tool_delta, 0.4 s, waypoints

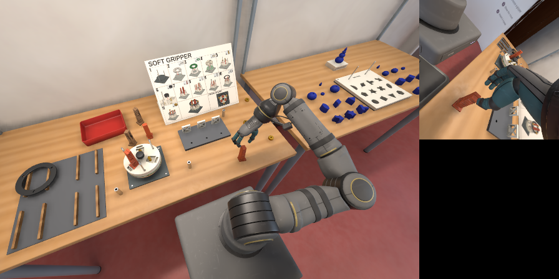R 131 536 383, 0 100 1, -94 0 -34, 33, tips 13 16 104, 18 62 105, 3 62 105. Base. Camera 663, 0 80 59, 100 0 0

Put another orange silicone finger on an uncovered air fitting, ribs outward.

R500497541500500499501t500500500i500499500 B500500500
